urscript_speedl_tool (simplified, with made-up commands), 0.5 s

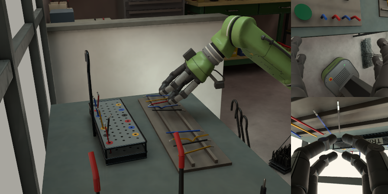R 54 326 840, -73 68 3, -4 0 -100, 8, tips 18 -12 146, 18 12 147, -18 12 147, -18 -12 146. L 366 254 308, -49 81 33, -7 -41 91, 126, tips 18 74 147, 18 -74 147, -18 -74 147, -18 74 147. Base. Camera 394, -1 37 93, 100 3 0

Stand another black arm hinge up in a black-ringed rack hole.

right: speedl(in_tool([0.037, 0.004, 0.040, 0.00, 0.00, 0.00]), a=5)
right: rq_move(238)
right: set_thumb([0.000, 0.000, 0.000])
right: set_index([0.000, 0.000, 0.000])
right: set_middle([0.000, 0.000, 0.000])
right: set_ring([0.000, 0.000, 0.000])
left: speedl(in_tool([0.000, 0.000, 0.000, 0.00, 0.00, 0.00]), a=5)
left: rq_move(0)
left: set_thumb([0.000, 0.000, 0.000])
left: set_index([0.000, 0.000, 0.000])
left: set_middle([0.000, 0.000, 0.000])
left: set_ring([0.000, 0.000, 0.000])
set_base([0.000, 0.000, 0.000])
